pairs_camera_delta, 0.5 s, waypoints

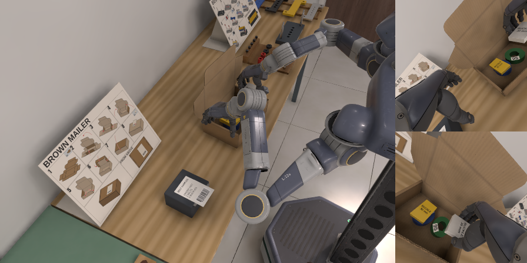R 210 -169 1402, 2 67 74, -84 -39 38, 45, tips 15 15 125, 20 75 126, 4 75 125, -12 76 122, -27 72 109. L 85 -18 1203, -2 68 73, 69 54 -49, 87, tips 15 4 124, 21 -98 126, 4 -97 126, -13 -98 122, -28 -98 106. Base. Camera 1063, -2 -67 -74

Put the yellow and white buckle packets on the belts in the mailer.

R: position x=-31 y=+62 z=+45 rotation rx=+0.1 ry=+1.0 rz=+1.8 grip=-14 thumb thumb_x=+0 thumb_y=+11 thumb_z=-2 index index_x=+1 index_y=-6 index_z=-1 middle middle_x=+0 middle_y=-3 middle_z=-1 ring ring_x=+0 ring_y=-2 ring_z=+0 little little_x=+0 little_y=+0 little_z=+0 | L: position x=-14 y=+23 z=-45 rotation rx=+1.2 ry=+2.9 rz=+1.2 grip=-1 thumb thumb_x=+0 thumb_y=+0 thumb_z=+0 index index_x=+0 index_y=+0 index_z=+0 middle middle_x=+0 middle_y=+0 middle_z=+0 ring ring_x=+0 ring_y=+0 ring_z=+0 little little_x=+0 little_y=+0 little_z=+0 | base forward=+0 left=+0 turn_left=+0.0
